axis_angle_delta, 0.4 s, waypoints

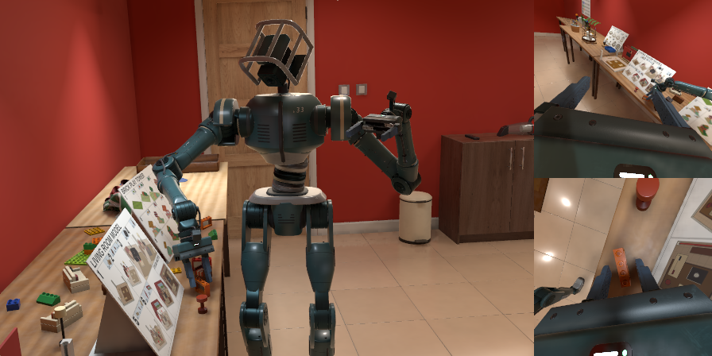R 601 -207 40, 26 24 -94, 68 -73 0, 44. L 417 281 433, 80 -56 -22, -57 -82 3, 110. Base. Camera 2034 174 672, -97 -12 -22, -11 99 -4

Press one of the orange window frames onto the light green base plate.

right position: 0.4 0.4 -1.4; rotation: -0.30 -0.95 0.06 0.1
left position: 0.0 0.0 0.0
base: 0.0 0.0 0.0
